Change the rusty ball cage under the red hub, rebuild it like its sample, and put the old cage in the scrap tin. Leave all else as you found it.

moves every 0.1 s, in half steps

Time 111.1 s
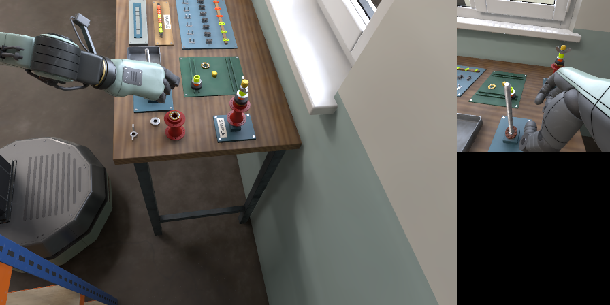C558 R467645388505587548600494500022t522527629i522584630m508553589r487549580e353609384

R489502538480482502500i500501500m500500501r500500501
R489504538480482502500m500500501r500500501
R491512538482482500500
R493538528486486500500
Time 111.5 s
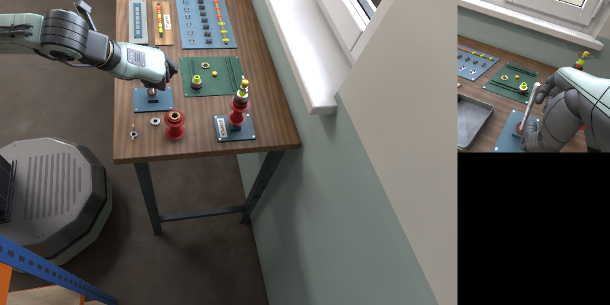C558 R464647396498594535599496514022t522528629i522585630m508553590r487548580e353609384

R496560516492492502500
R498562508
R500552502
R500540500
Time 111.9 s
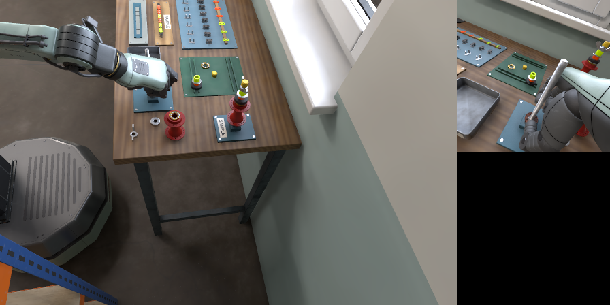C558 R464659398496595531598498518022t522528629i522585630m508553590r487548580e352609385

R500530500
R500516500
R500506500
hold
